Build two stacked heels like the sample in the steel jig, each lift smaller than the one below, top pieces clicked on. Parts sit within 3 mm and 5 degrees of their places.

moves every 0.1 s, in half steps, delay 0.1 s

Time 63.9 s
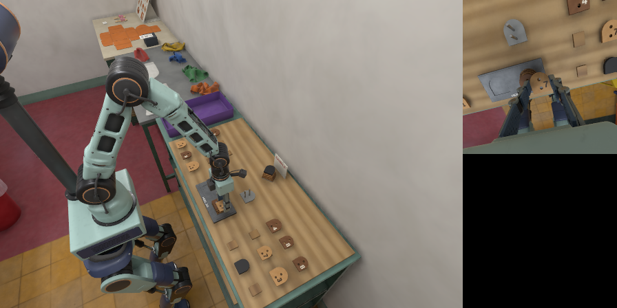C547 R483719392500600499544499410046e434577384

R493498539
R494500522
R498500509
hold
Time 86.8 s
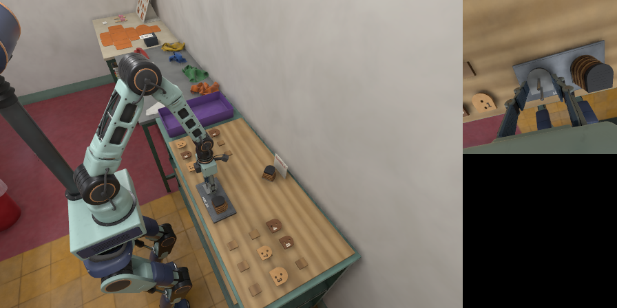C547 R466734421500600500544500410058e435584403

R500504500
R500508500
R500508500
R500506500
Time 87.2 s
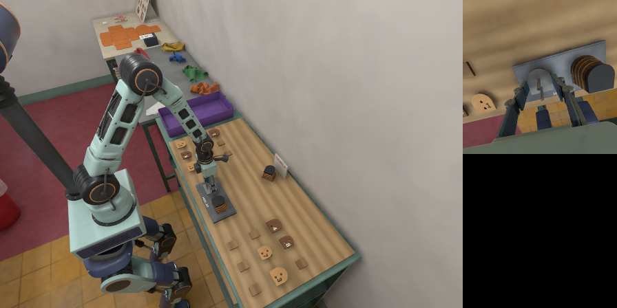C547 R466735421500600500544500410058e436585404

R500506500
R500506500
hold
hold
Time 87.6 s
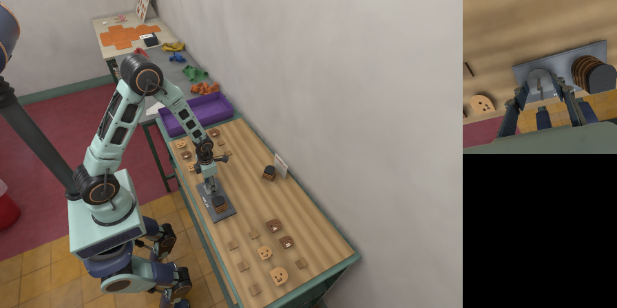C547 R466735421501600500544499410058e435585404

R500502500
R500498500
R500494500
R500492500
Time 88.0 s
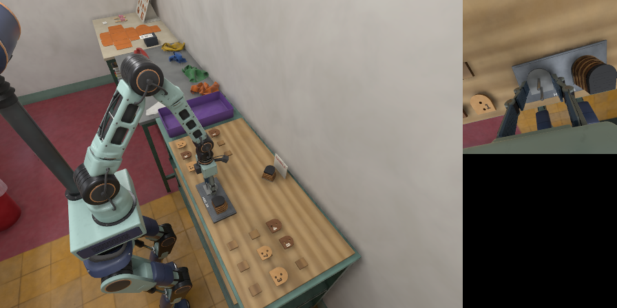C547 R466735421500600500544500410058e435585404

R500494500
hold
hold
R500502500
R499506502
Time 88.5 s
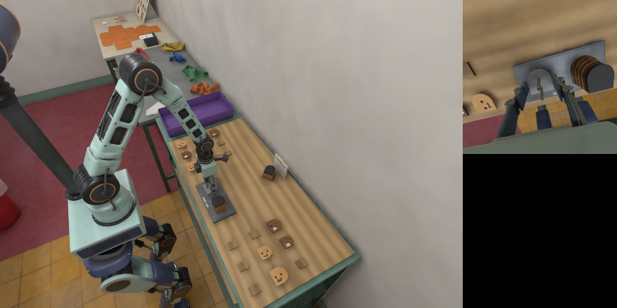C547 R466734421500600500544500410058e435584403

R499508502
R500506500
R500504500
R500504500
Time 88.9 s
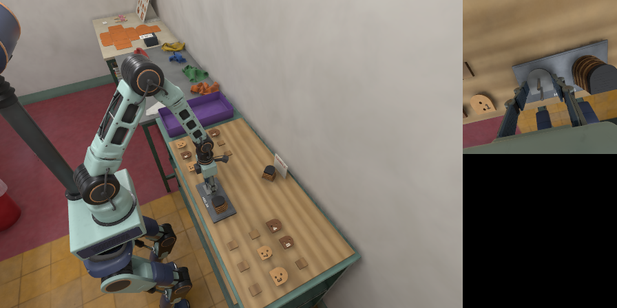C547 R466736422500600500544500410058e436585404

hold
hold
R500502500500500500511
hold
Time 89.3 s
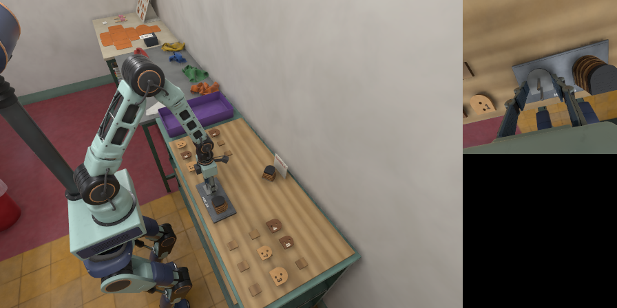C547 R466736422500600500544500410059e436585404

hold
hold
R500494500500500500506
R500480500
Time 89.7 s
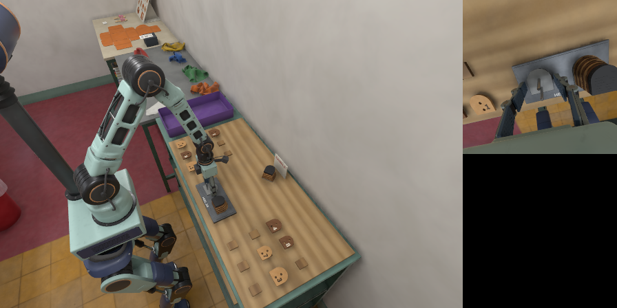C547 R466736422500600500544500410075e436585404

R496460505
R490438515
R479426533
R466428550
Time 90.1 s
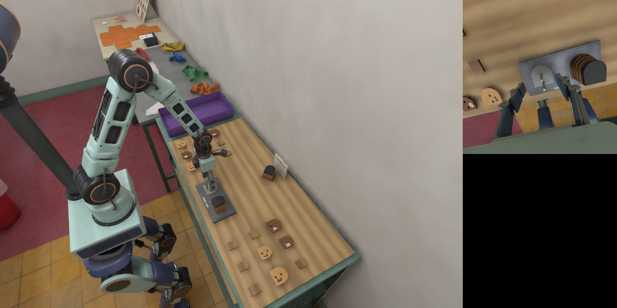C547 R464723425500600500544500410075e426578400

R456444565
R448466577
R444492582
R446518580
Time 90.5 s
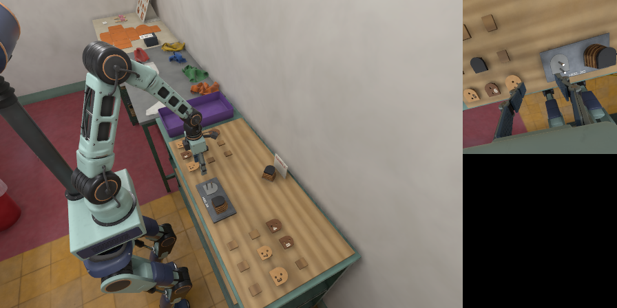C547 R453715441500600500544500410075e416575404

R451538571500498500500
R456554562
R468558546
R478552534
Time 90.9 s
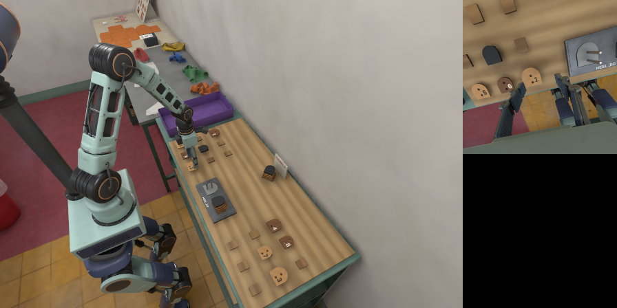C547 R443726455500600499545499410075e415582417

R486538522
R491524513
R495512506
R497504503
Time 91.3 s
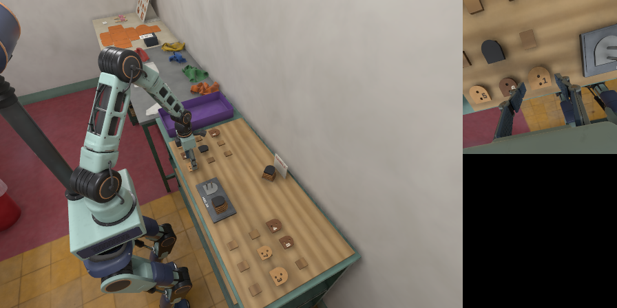C547 R441732458500600500544500410075e416586422

hold
hold
hold
R501514498
R501526498500502500500
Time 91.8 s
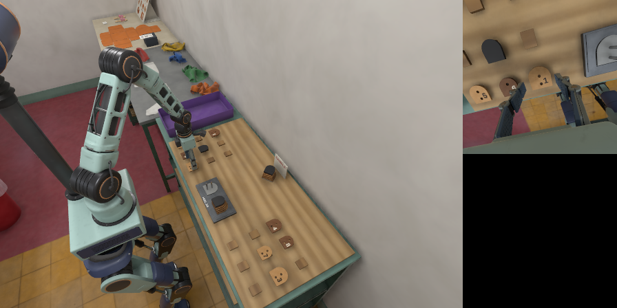C547 R441732458500600500545500410075e416587422

R503528500
R500522500
R500512500
hold
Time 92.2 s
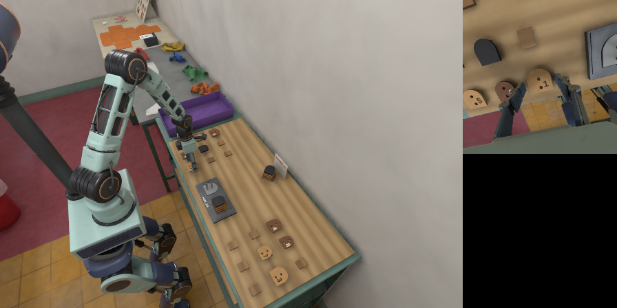C547 R441738458500600500544500410075e418590425

hold
R500500500500500500482
hold
hold
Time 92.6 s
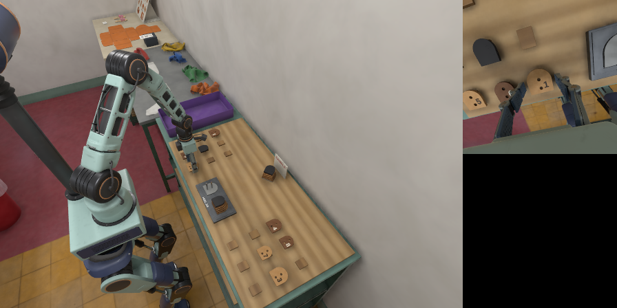C547 R441738458500600500544500410066e418590425

hold
R500498500500500500497
R501488498
R504474495
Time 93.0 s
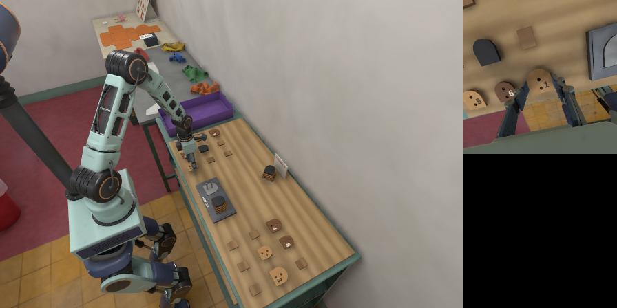C547 R441737458500600500544500410058e418589424

R514458481
R530446463e497462455
R544450443e506464447
R555460431e516470445
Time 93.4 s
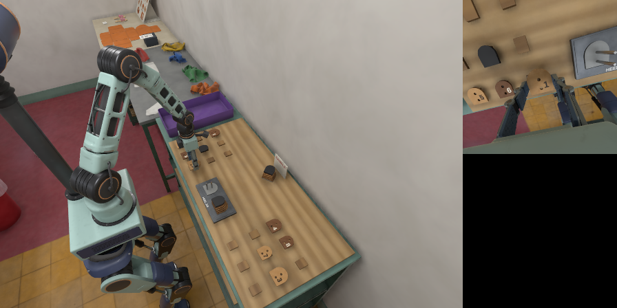C547 R447726450501600500544500410058e418582415

R559470427
R560474425499500502500
R558480428
R554486433
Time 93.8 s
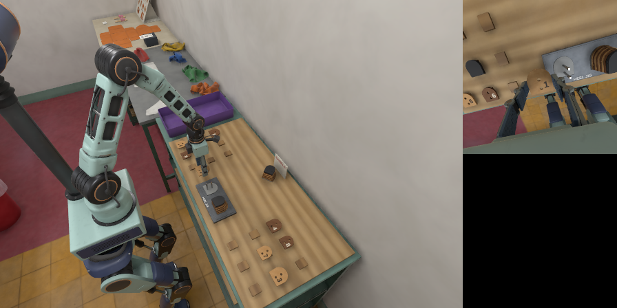C547 R461721434500600500544500410058e423578403

R543492445
R534496455498500499490
R524500470498500499490
R515500483500500500490
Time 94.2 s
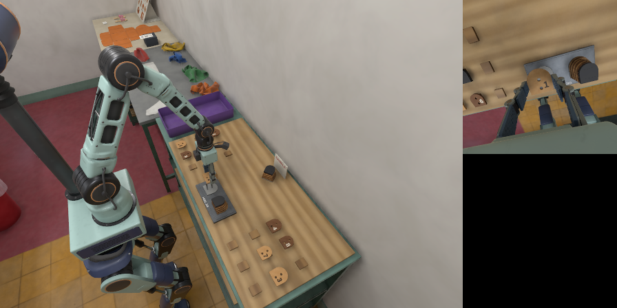C547 R468719424500600500544500410058e426577398

R507500492
hold
hold
hold
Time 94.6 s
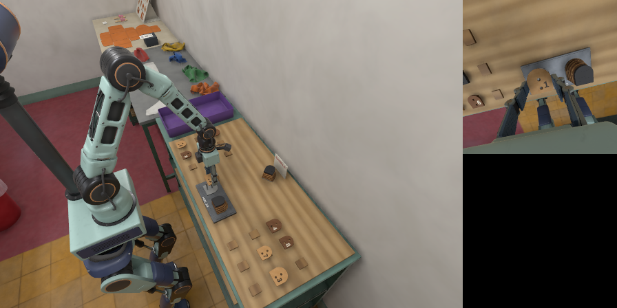C547 R469719423500600500544500410058e427577398

hold
hold
R491506495
R482510490
R484512491
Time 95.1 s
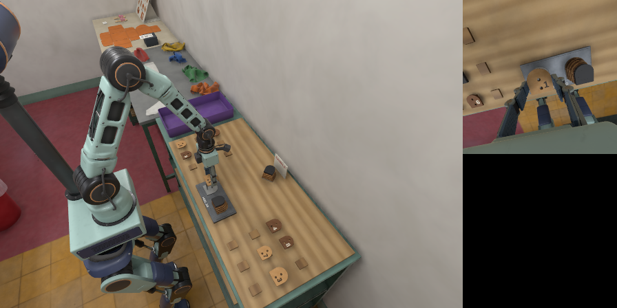C547 R467721422500600500544500410058e427577398

R491512498
R497514500
R500516500
R500524497
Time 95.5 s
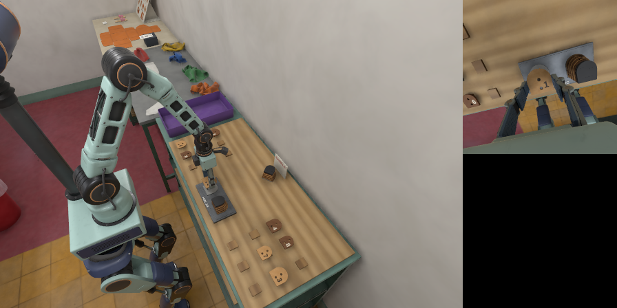C547 R466724422500600500544500410058e428578399

R500532500
R500540500
R500542500
R500534500
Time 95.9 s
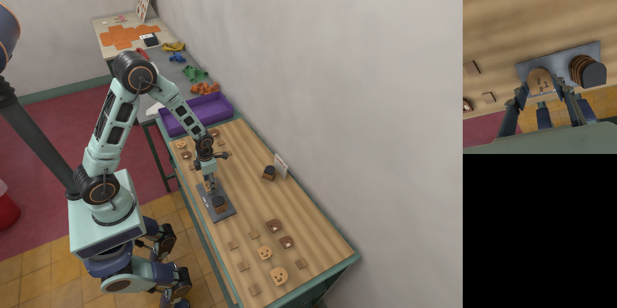C547 R466731421500600500544500410058e432582401

R500522500500500500512
R498512499
hold
hold
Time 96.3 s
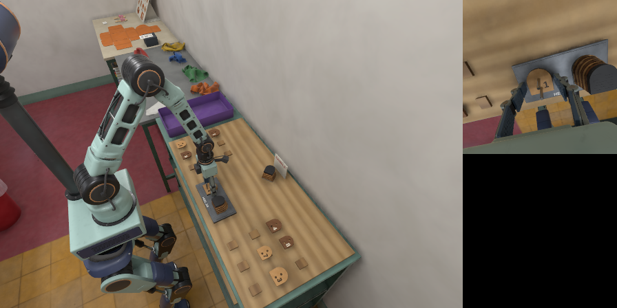C547 R466736421499600500544500410070e436585404

R500496500500500500503
R502484501
R502468504
R501446517
